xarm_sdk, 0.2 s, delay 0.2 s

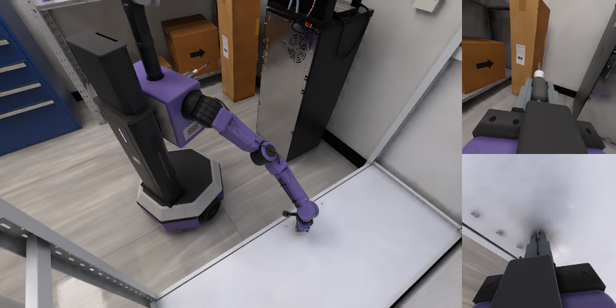R 157 -711 172, 0 0 -100, -84 -55 0, 7. L 488 300 559, 100 0 0, 0 -100 -5, 29. Base. Camera -403 -727 1312, 51 41 -76, 60 -80 -3
right.set_servo_cartesian([156.8, -711.4, 172.2, -179.9, -0.2, -56.8])
right.set_gripper_position(62)
left.set_servo_cartesian([487.8, 299.8, 558.5, -88.3, -87.1, -91.6])
left.set_gripper_position(265)
base.move(0.0, 0.0, 0.0)

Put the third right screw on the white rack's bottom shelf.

right.set_servo_cartesian([156.8, -711.3, 172.1, -179.9, -0.1, -56.8])
right.set_gripper_position(207)
left.set_servo_cartesian([487.8, 299.8, 558.8, -86.4, -87.1, -93.5])
left.set_gripper_position(178)
